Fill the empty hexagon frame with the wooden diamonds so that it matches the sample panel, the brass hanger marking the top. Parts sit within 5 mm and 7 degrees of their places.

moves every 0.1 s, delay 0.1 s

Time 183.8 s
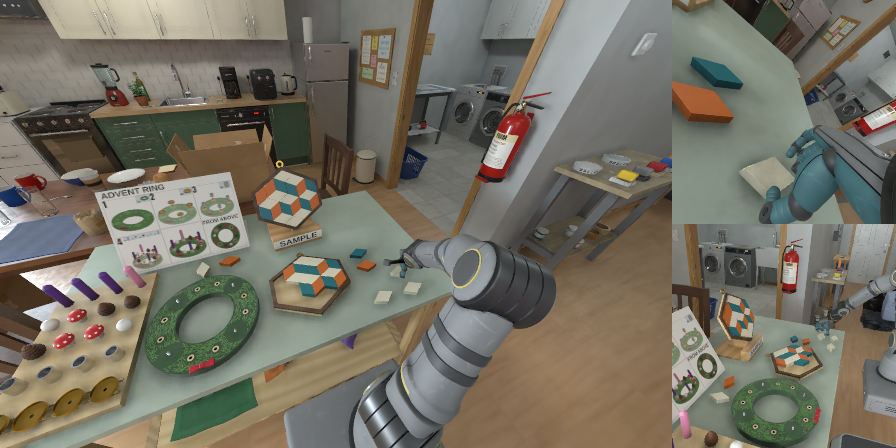C538 R555654379500600500521500598027t513512591i513567592m506536562e549557293

R499503499
R499506499501500499500
R499509498
R499508499
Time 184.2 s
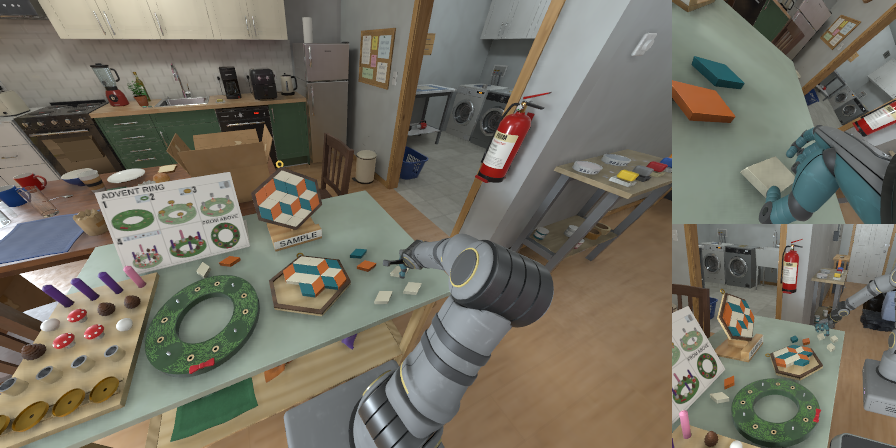C538 R555655379500600500522500598027t513512591i513567592m506536562e548557294

R499505500500500500500
hold
hold
hold
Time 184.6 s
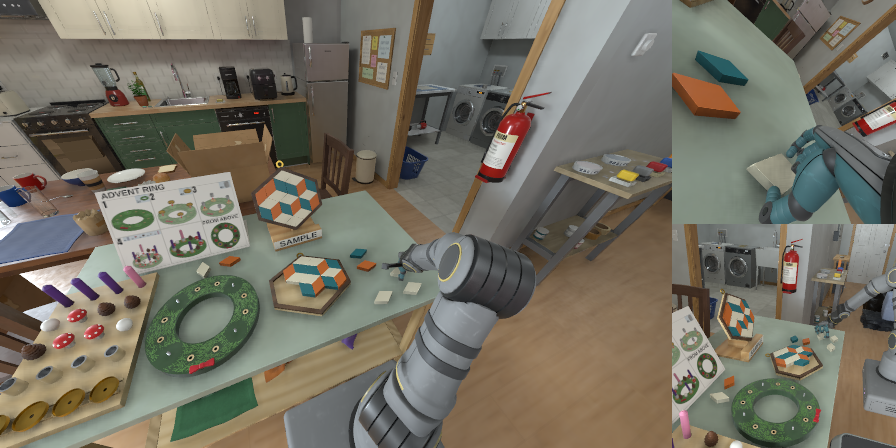C538 R555657379500600501521499598027t513512591i513567592m506536562e545557296

Rt500503500i500497500
Rt501505500i501495500
Ri501495500
Ri501495500
Rt500501500
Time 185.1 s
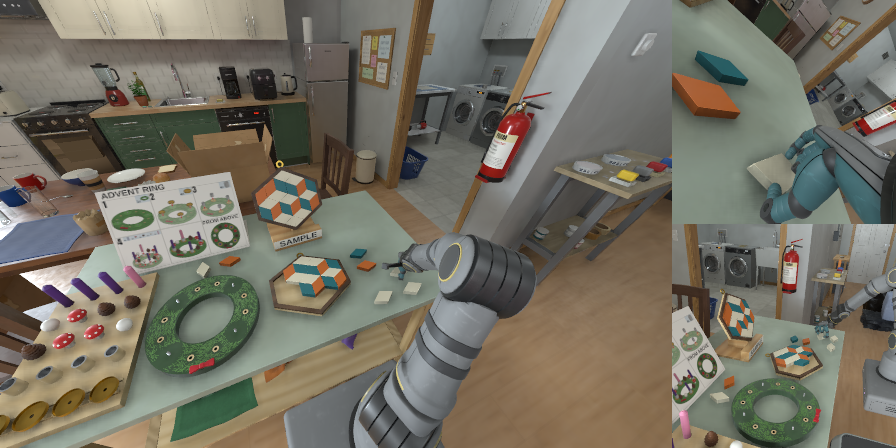C538 R555657379500600500521499598021t513516591i514563592m506536562e545557296

R500500500t500499499i500498499m500500499
R500499500t499501499i500496498m500500497
R500490500t500502499i500497498
R498480500t500504499i500496499m500500497
R488469496i501495499m500500497
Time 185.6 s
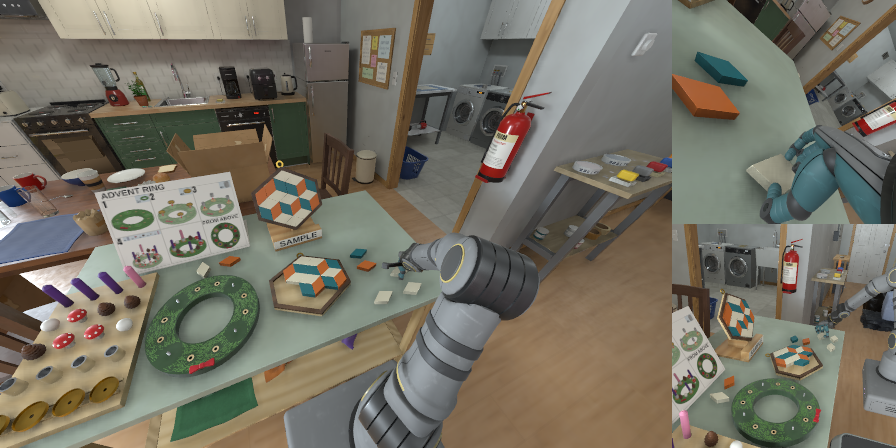C538 R555656379500600500521499598021t513515591i514561591m506537560e546557295

R475467491t500504499
R458475484500499501500m500500497
R446487479500498501500
R439497477
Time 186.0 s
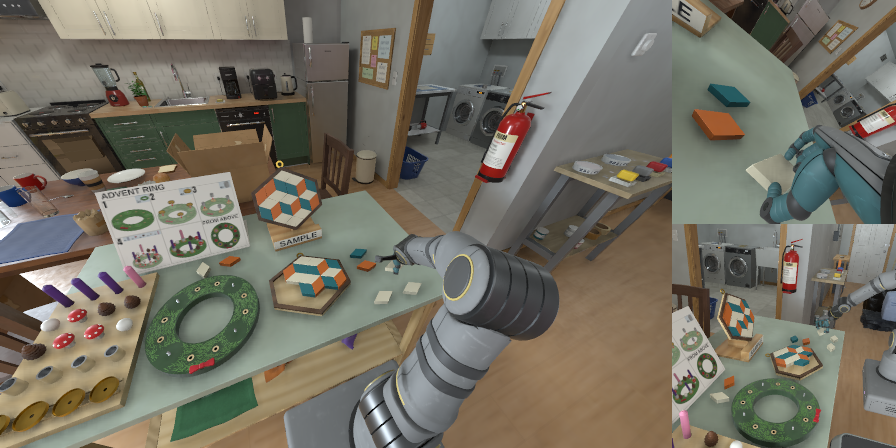C538 R546646375500600501521499598021t513516591i514561592m506537556e543553287

R437500476500498501500m500501498
R437501476500498502500
R438501476500498502500
R438501476500497502500
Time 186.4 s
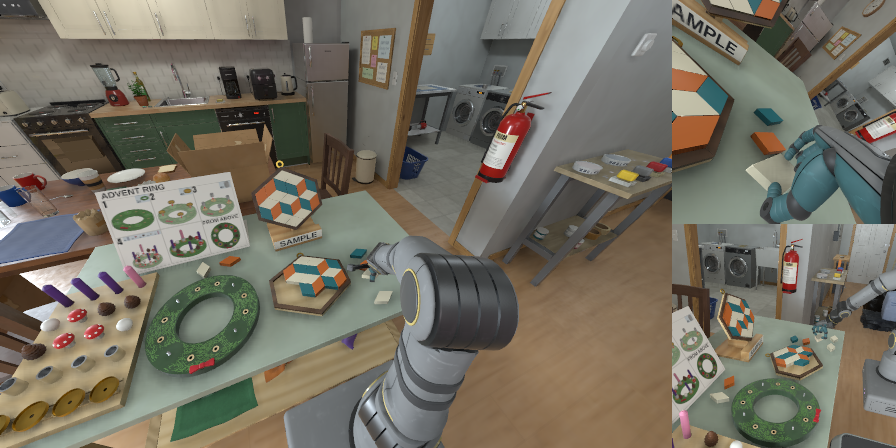C538 R525646367499600501519499598021t513516591i514561592m506537554e527548281

R438501477e469499481
R440500478499498501500e472501482
R445501479499499501500e477502484
R452501482499498501500
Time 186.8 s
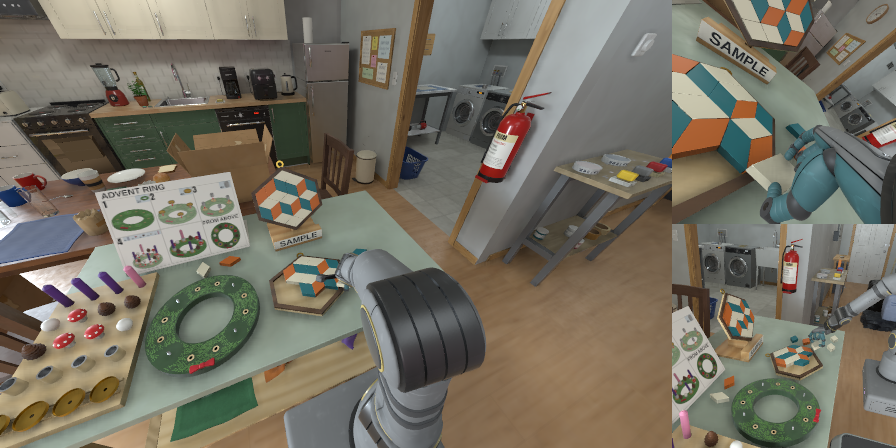C538 R504646359498600501517499599021t513516591i514561592m506538554e516548275

R461503485500498501500
R474506491
R485509496
R494508499
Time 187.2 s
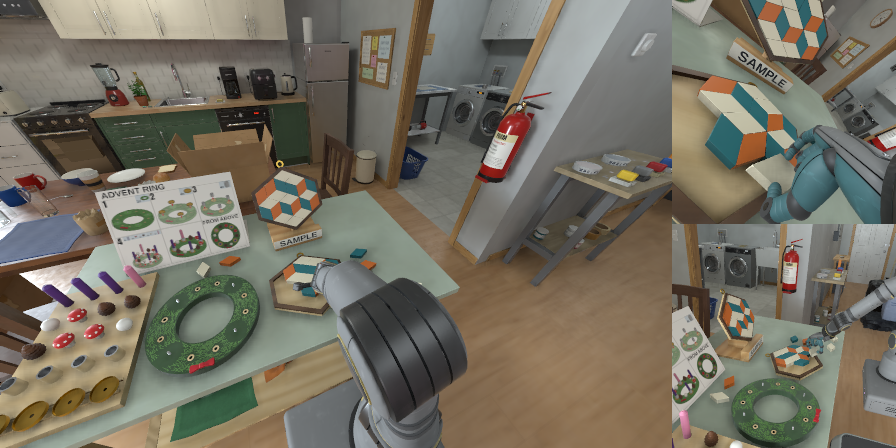C538 R492646354497600501515499599021t513516591i514561592m506538554e511548271

R498505500
hold
hold
hold
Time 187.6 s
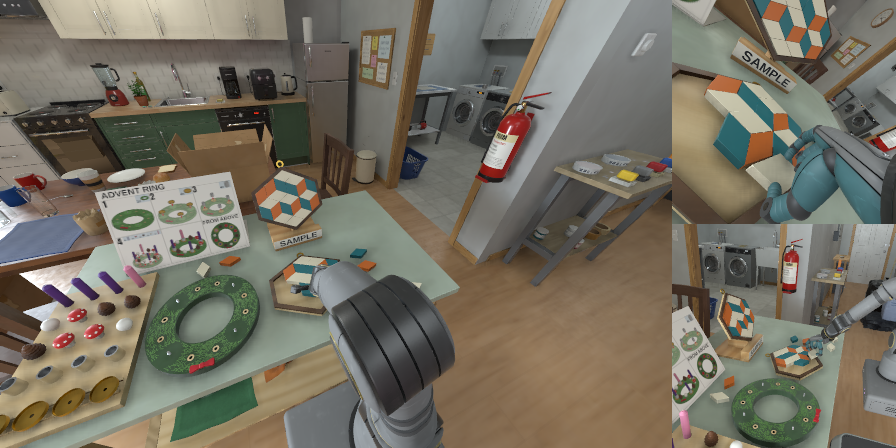C538 R491648354497600501515499599021t513516591i514561592m506538554e509549272

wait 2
R500503501500501501500
R500507501
R500509502500502500500
R501507504
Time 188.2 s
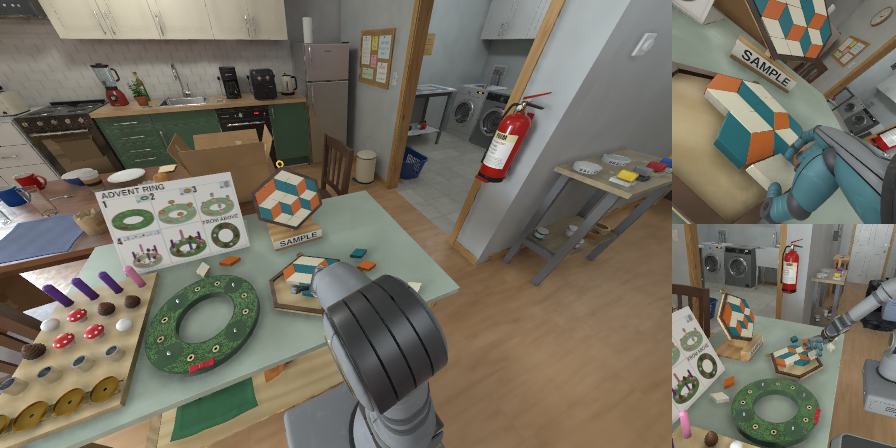C538 R491650354496600501515499599021t513516591i514561592m506538554e508549272

R501505505
hold
R500503503
R500504501
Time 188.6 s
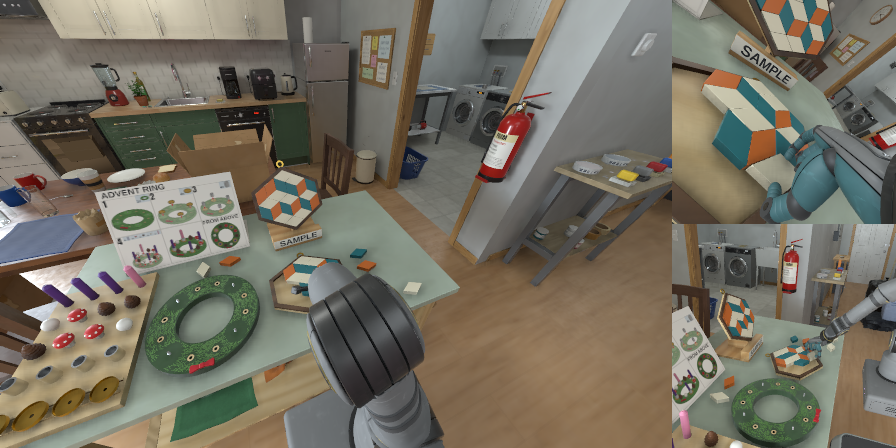C538 R491652355497600501517499599021t513516591i514561592m506538554e504550273

R500505501
R501504500
hold
R501501501
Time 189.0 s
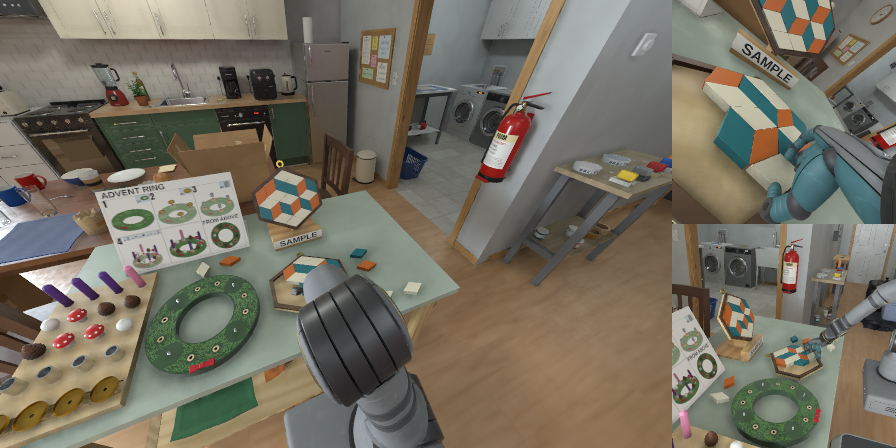C538 R491653355497600501517499599021t513516591i514561592m506538554e502551274

hold
R500500501
hold
hold
Rt501503499i500496499
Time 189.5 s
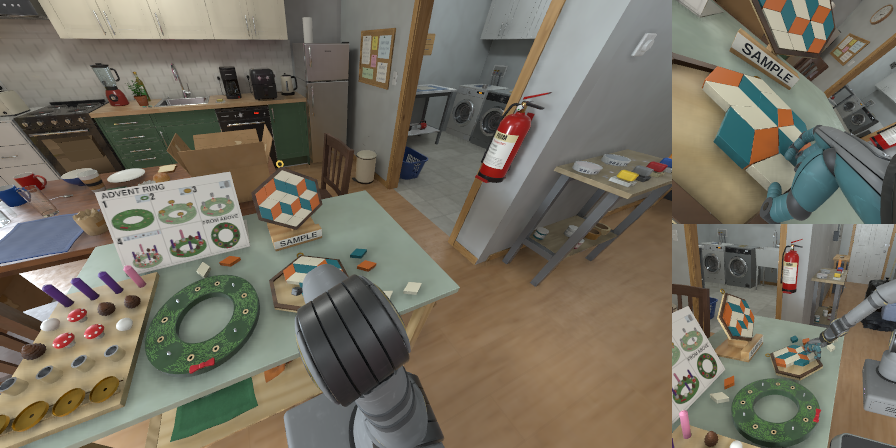C538 R491653355497600501517499599021t513516591i514561592m506538554e501551274

Rt500501500i500499500
Rt500499500i500501500
Rt499498500
Rt499497500i500503500
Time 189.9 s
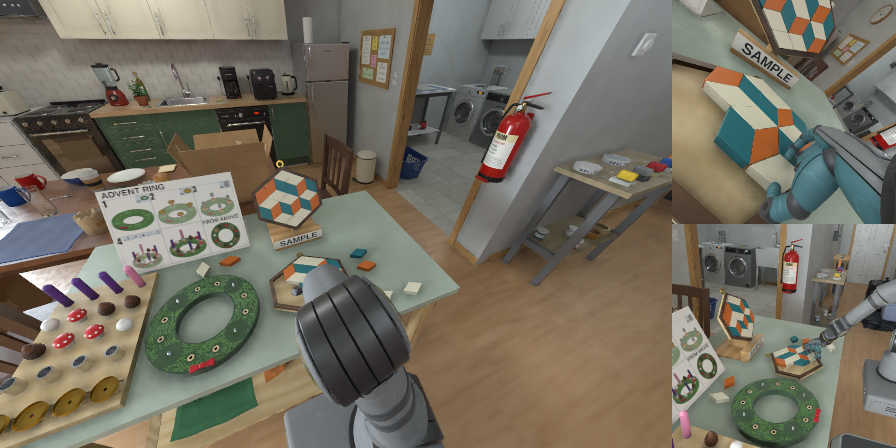C538 R491653355497600501517499599022t514515591i514562592m506538554e501551274

R501497501t499496500i499505500m500500501
R501488501
R502478501501501500500t500499500m500499503
R508474501500505500500m500499504
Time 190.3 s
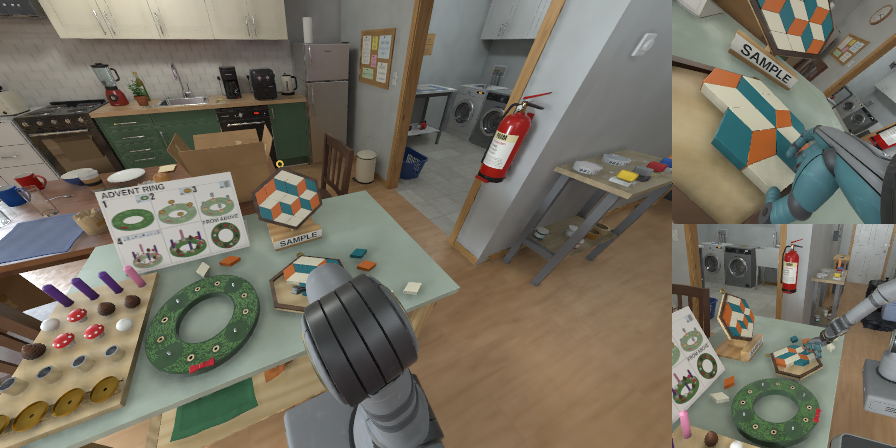C538 R491651355497600501517499599028t513511591i513566592m506538555e503551274

R516475501499510500500m500500505
R523478501499514500500m500500505
R528481501499517499500
R528484501499518499500
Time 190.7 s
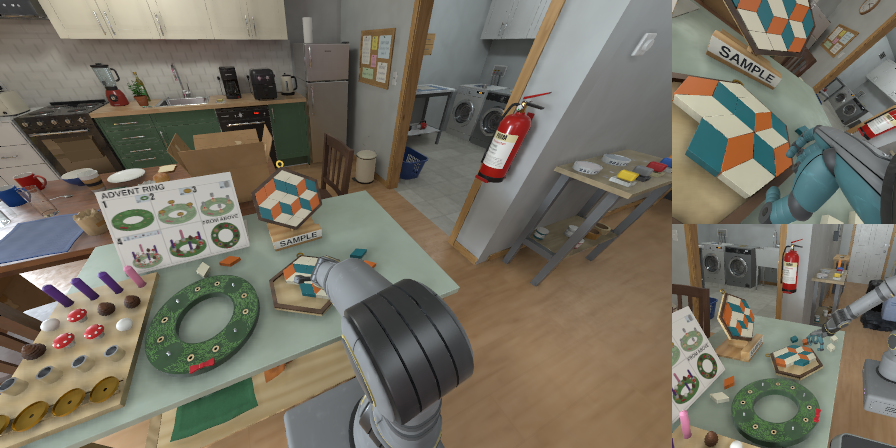C538 R496643355497600501528500596027t513512591i513567592m506537561e512548271

R526489502499517499500
R521492502499514499500
R516494502500510499500
R511496501500507499500
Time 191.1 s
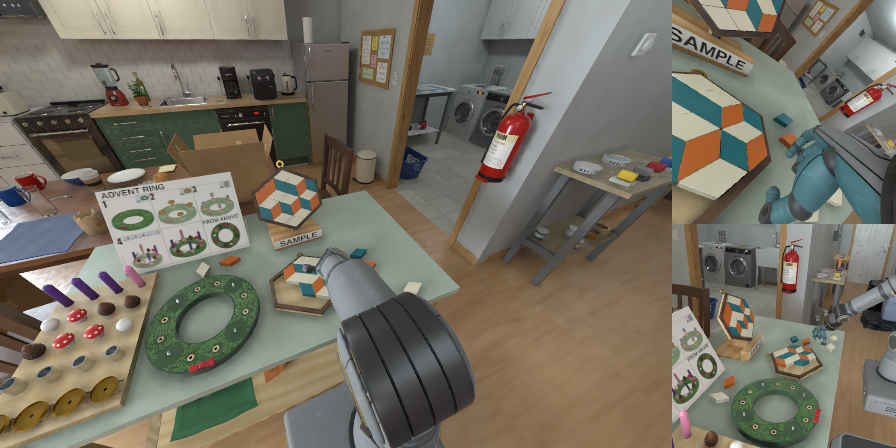C538 R504639356498600501545500589027t513512591i513567592m506537562e511548267

hold
hold
hold
hold
B500499501
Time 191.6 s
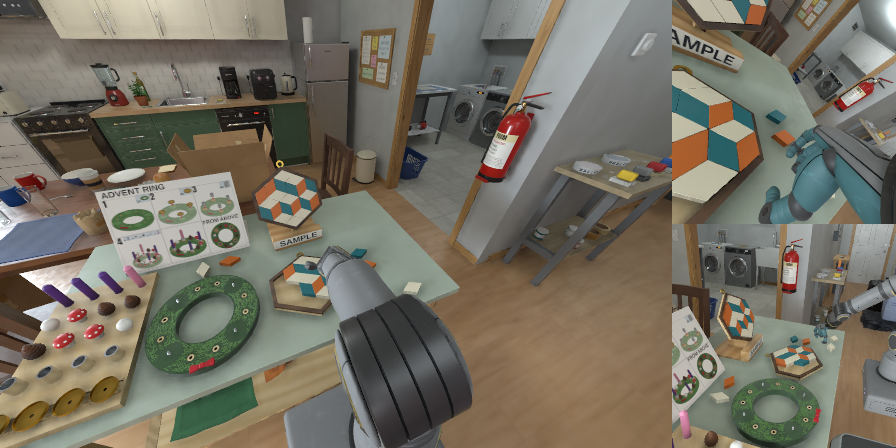C538 R506638356498600501549500587027t513512591i513567592m506537562e510549267

B498495503
B496488506
B493480509
B492473513
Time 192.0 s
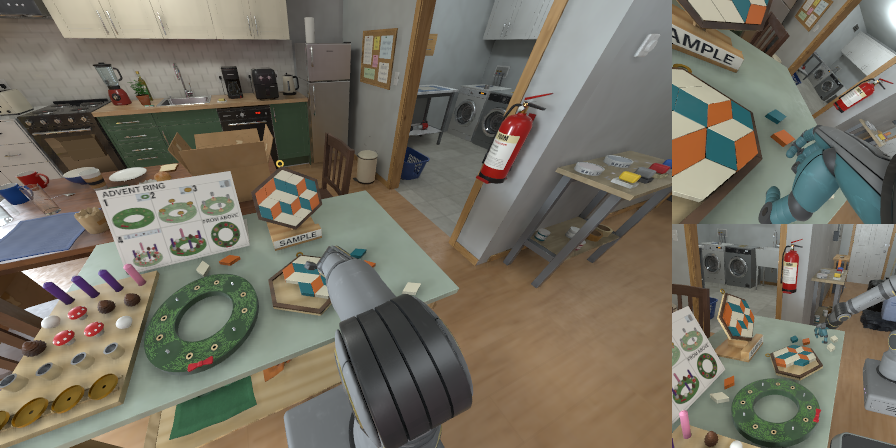C538 R506638356499600501549500587027t513512591i513567592m506537562e510549267

B490466516
B488460519
B485454522
B484448526
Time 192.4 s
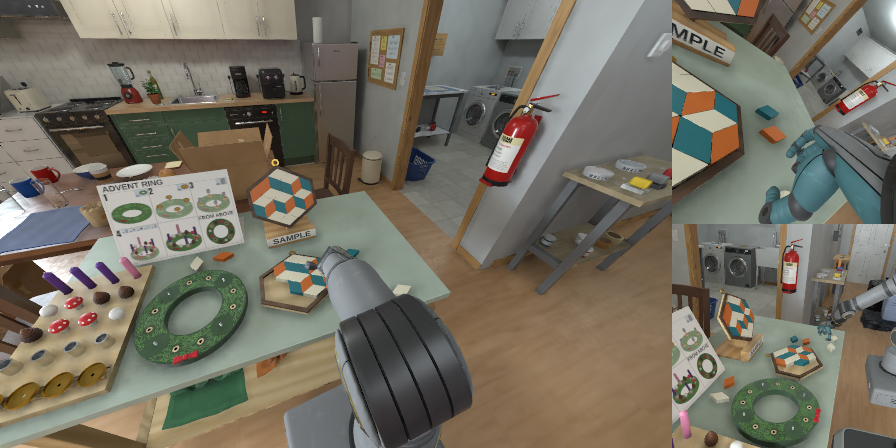C538 R506638356499600501549500587027t513512591i513567592m506537562e508549267

B483443528
B482438530
B480434532
B479431534
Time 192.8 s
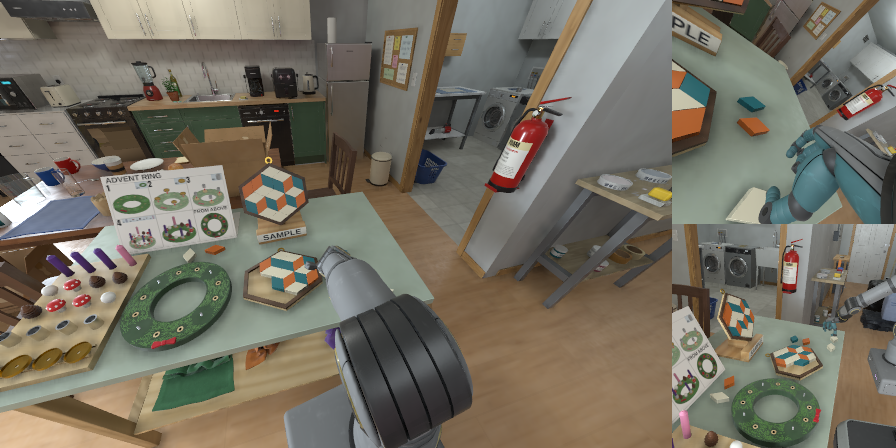C538 R506638356499600501549500587027t513512591i513567592m506537562e507549267

B479428535
B479426536
B478424537
B478424537
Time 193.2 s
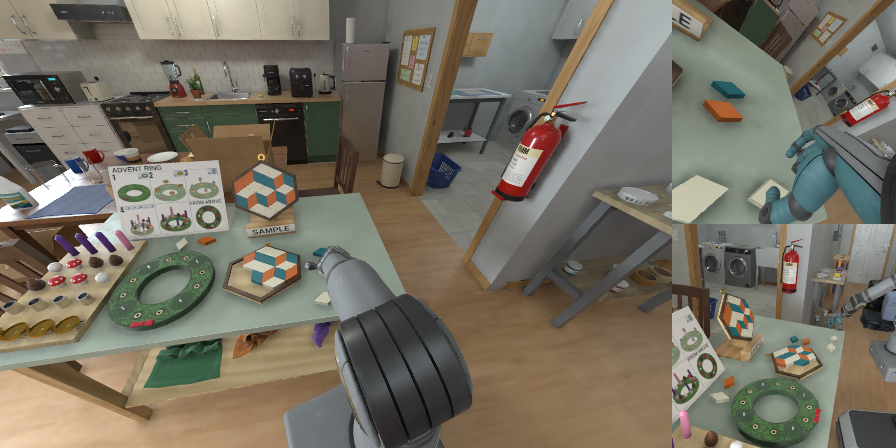C538 R506638356499600501549500587027t513512591i513567592m506537562e506549267

B478424537
B478425537
B478426536
B479428535
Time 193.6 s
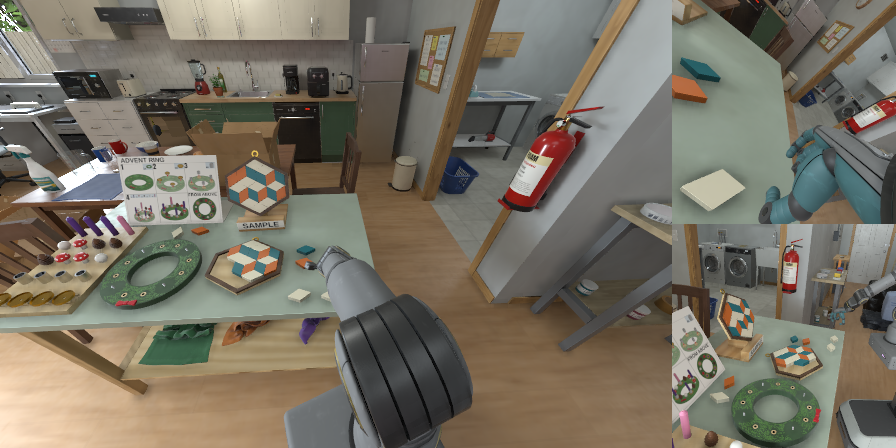C538 R506638356499600501549500587027t513512591i513567592m506537562e510549267

B480431533
B481435532
B482439530
B483444528
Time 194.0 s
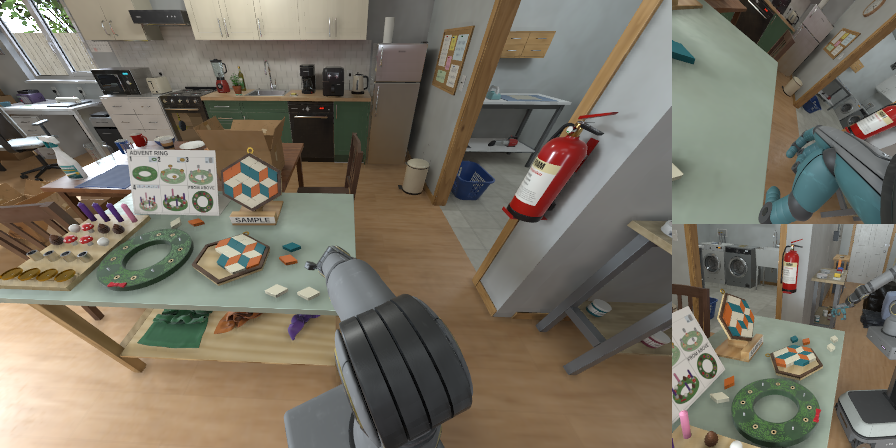C538 R506638356498600501549500587027t513512591i513567592m506537562e507549267

B484449525
B486455522
B488461519
B490468516
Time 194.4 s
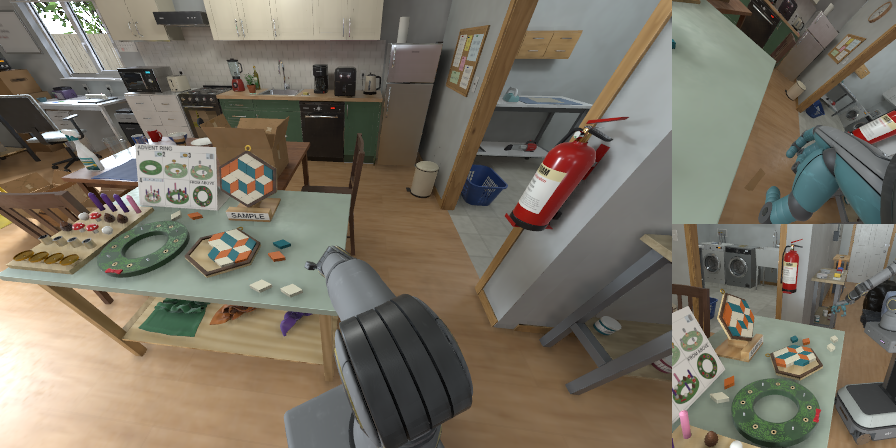C538 R506638356498600501549500587027t513512591i513567592m506537562e510549267

B492475512
B494482509
B496489505
B499494503
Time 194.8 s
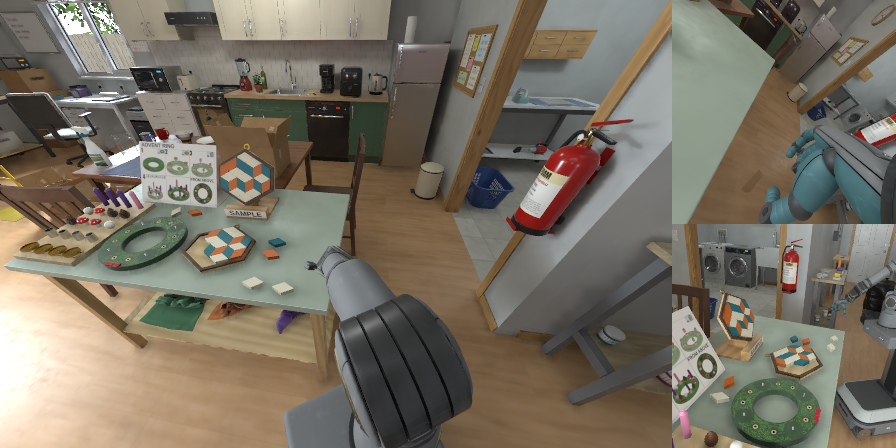C538 R506638356498600501549500587027t513512591i513567592m506537562e509549267

B502494507
B506488516
B510479527
R502500502 B514470537
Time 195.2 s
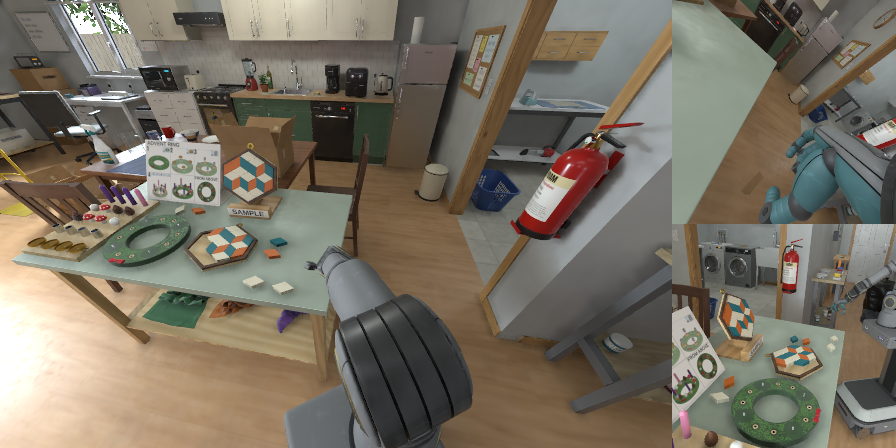C538 R506638356499600501549500587027t513512591i513567592m506537562e511549267

B517462546
B521456555
B524450564
B528444571
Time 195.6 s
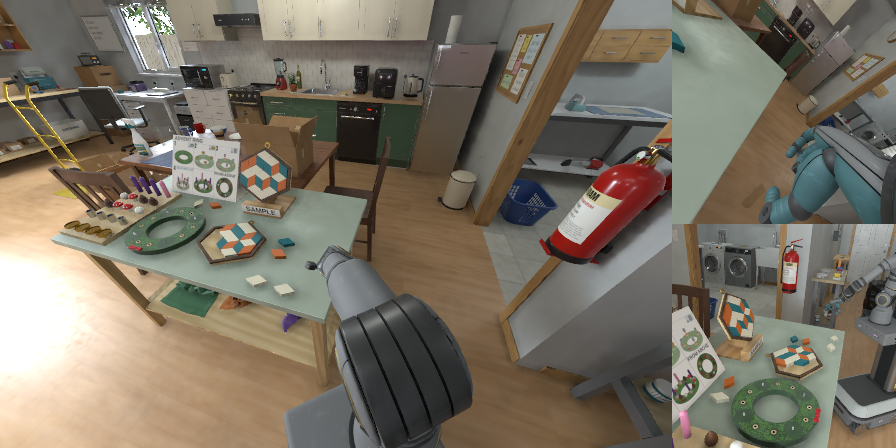C538 R506638356498600501549500587027t513512591i513567592m506537562e509549266

B530439577
B533436582
B534434586
R500500501 B535432588
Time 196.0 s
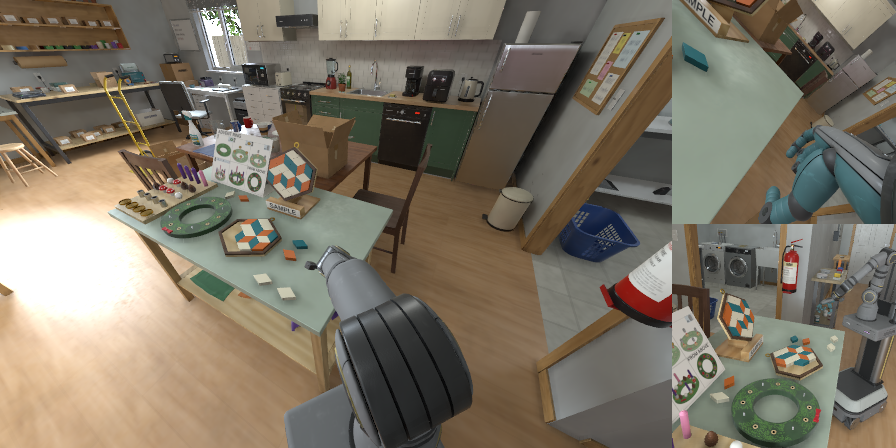C538 R506638356499600501549500587027t513512591i513567592m506537562e508549265

B535431588
B535432587
B534434585
B533436582
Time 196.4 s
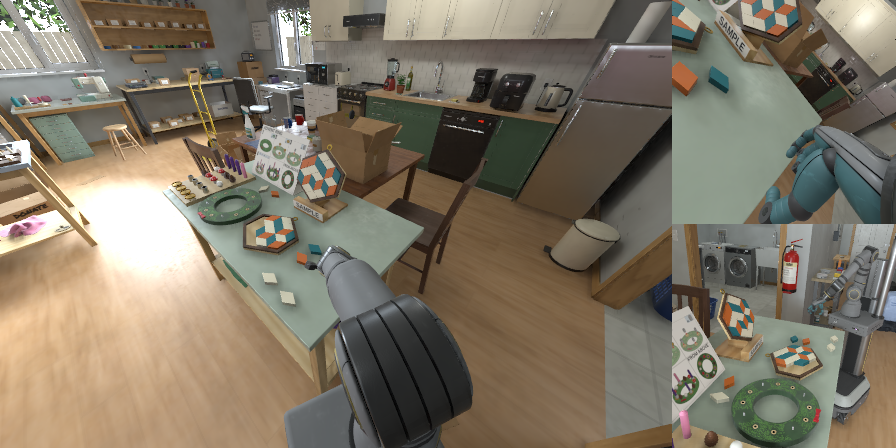C538 R506638356498600501549500587027t513512591i513567592m506537562e507549265

B531439578
B528443572
B525449565
B522455557
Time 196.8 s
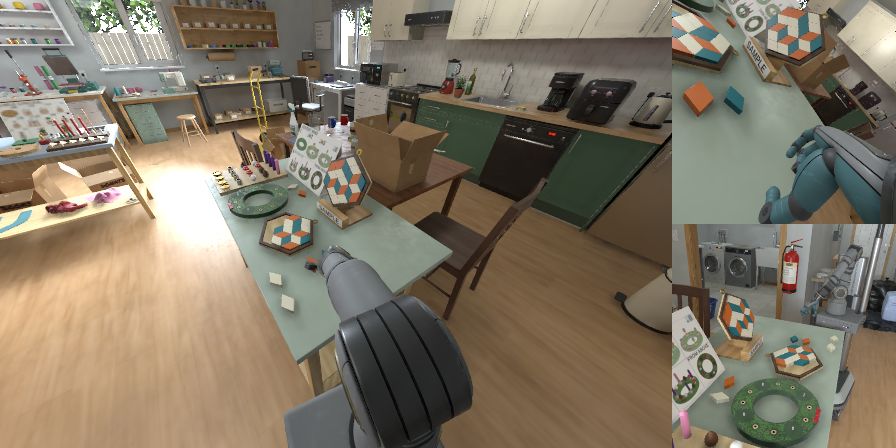C538 R506638356498600501549500587027t513512591i513567592m506537562e510549267

B518462549
B514470539
B510478528
B506486517
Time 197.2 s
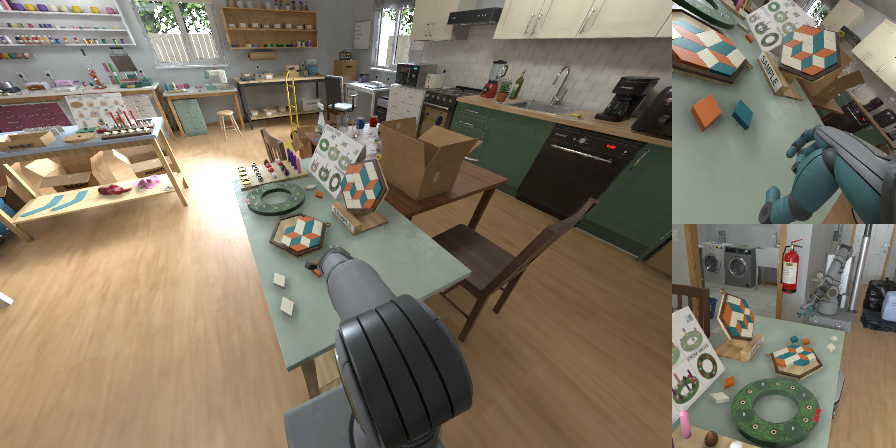C538 R506638356498600501549500587027t513512591i513567592m506537562e509549266

hold
hold
hold
hold
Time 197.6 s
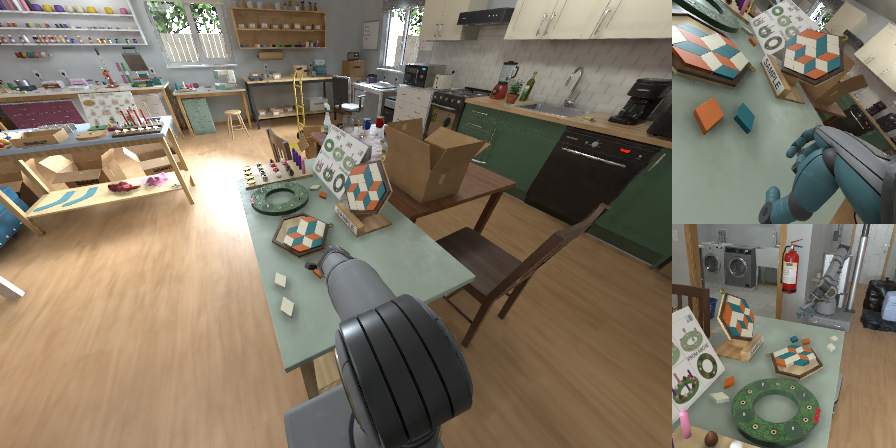C538 R506638356499600501549500587027t513512591i513567592m506537562e510549267

R500501502
R493503509499503500500
R485504516498505499500
R478504524499507500500e566503569
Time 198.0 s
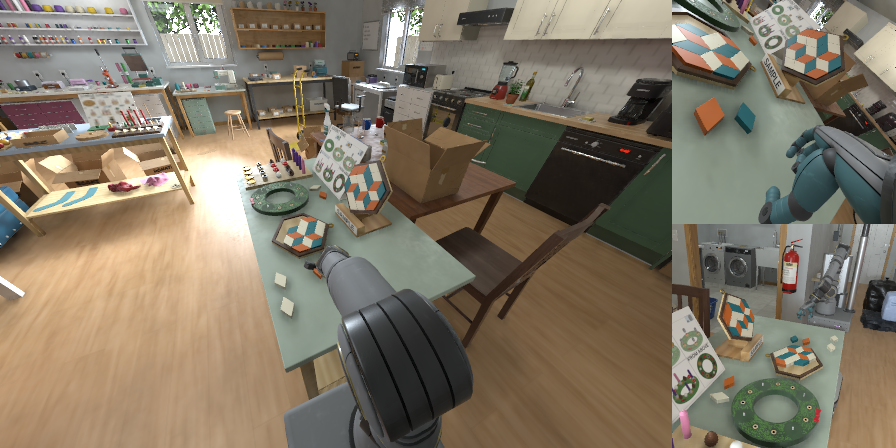C538 R505639357499600500550500587027t513512591i513567592m506537562e511548268

R477502527501507501500e570513576
R478504527502508501500e549522570
R478508526501508500500e519523558
R474512528500510499500
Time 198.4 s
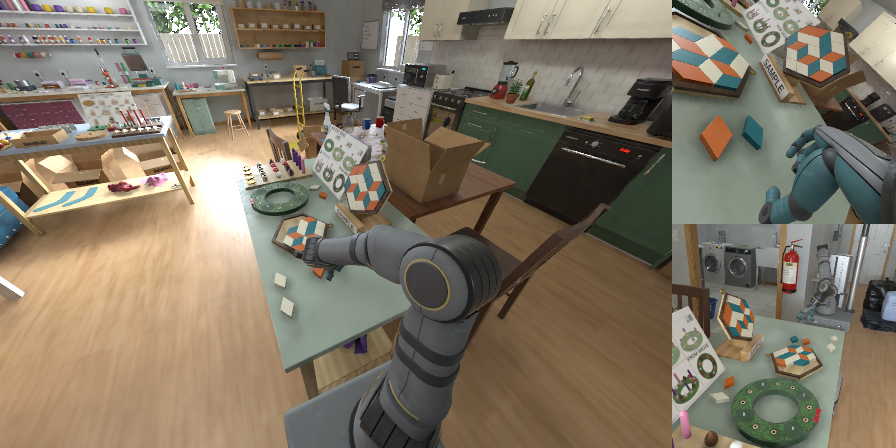C538 R497640365499600500558501582027t513512591i513567592m506537562e531551291

R466516535500512499500
R463522537500513499500
R467528533500512499500
R477529522500508499500
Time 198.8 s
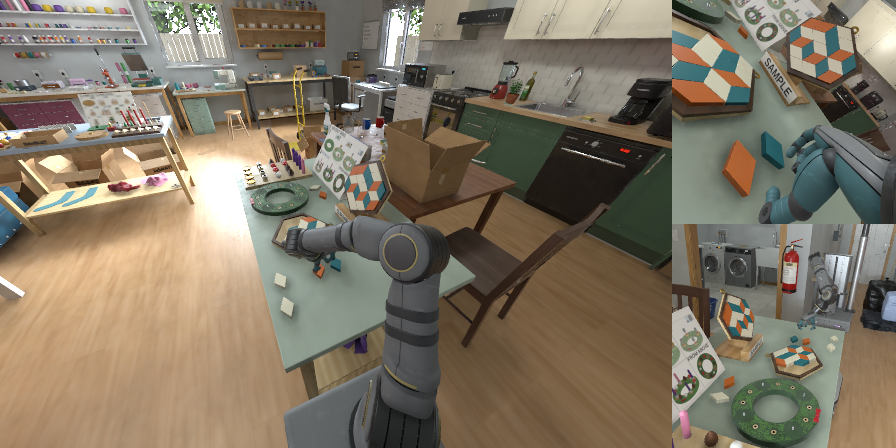C538 R488645375499600500567500574027t513512591i513567592m506537562e528562311

R487525512500504500500
R495517505
R499509501
hold
